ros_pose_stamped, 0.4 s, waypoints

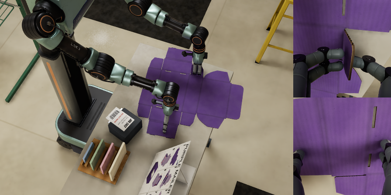R 547 -119 16, -4 0 -100, -18 98 1, 126, tips 0 -76 145, 12 74 147, -12 75 146. L 596 172 35, 11 -16 -98, -17 97 -17, 5, tips 0 17 128, 12 -5 129, -12 -5 129. Base. Camera 875 -993 1767, -23 46 -86, 92 40 -3
right_pose: {position: {x: 0.5471, y: -0.1191, z: 0.0158}, orientation: {x: 0.090, y: -0.996, z: -0.001, w: 0.020}}
right_gripper: {position: 0.1261}
right_thumb: {thumb_x: 0.0000, thumb_y: -0.0760, thumb_z: 0.1448}
right_index: {index_x: 0.0115, index_y: 0.0739, index_z: 0.1469}
right_middle: {middle_x: -0.0115, middle_y: 0.0749, middle_z: 0.1462}
left_pose: {position: {x: 0.5956, y: 0.1721, z: 0.0352}, orientation: {x: -0.090, y: 0.991, z: -0.083, w: 0.046}}
left_gripper: {position: 0.0051}
left_thumb: {thumb_x: 0.0000, thumb_y: 0.0172, thumb_z: 0.1278}
left_index: {index_x: 0.0115, index_y: -0.0050, index_z: 0.1288}
left_middle: {middle_x: -0.0115, middle_y: -0.0050, middle_z: 0.1288}
base: {forward: 0.0000, left: 0.0000, turn_left: 0.000}

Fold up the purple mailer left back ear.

right_pose: {position: {x: 0.5374, y: -0.1196, z: -0.0047}, orientation: {x: 0.090, y: -0.995, z: -0.002, w: 0.035}}
right_gripper: {position: 0.1183}
right_thumb: {thumb_x: 0.0000, thumb_y: -0.0600, thumb_z: 0.1508}
right_index: {index_x: 0.0115, index_y: 0.0718, index_z: 0.1479}
right_middle: {middle_x: -0.0115, middle_y: 0.0579, middle_z: 0.1522}
left_pose: {position: {x: 0.5903, y: 0.1708, z: 0.0395}, orientation: {x: -0.083, y: 0.990, z: -0.082, w: 0.083}}
left_gripper: {position: 0.0000}
left_thumb: {thumb_x: 0.0000, thumb_y: 0.0102, thumb_z: 0.1258}
left_index: {index_x: 0.0115, index_y: 0.0015, index_z: 0.1268}
left_middle: {middle_x: -0.0115, middle_y: 0.0022, middle_z: 0.1268}
base: {forward: 0.0000, left: 0.0000, turn_left: 0.001}
